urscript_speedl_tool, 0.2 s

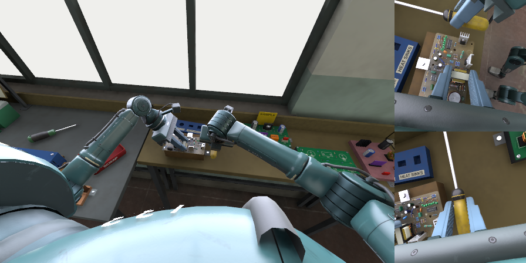R 67 514 399, 1 91 41, 98 6 -17, 22. L -51 506 392, 61 79 -8, -13 0 -99, 29. Base. Head 19 48. Camera 1379, 0 75 67, 100 0 0

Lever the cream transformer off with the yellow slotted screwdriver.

speedl(in_tool([-0.188, 0.020, -0.120, 0.06, -0.09, -0.16]), a=5) # right
rq_move(255) # right
speedl(in_tool([0.001, -0.001, -0.002, 0.01, 0.00, 0.01]), a=5) # left
rq_move(255) # left
set_base([0.000, 0.000, 0.00])
set_head([0.00, 0.00])
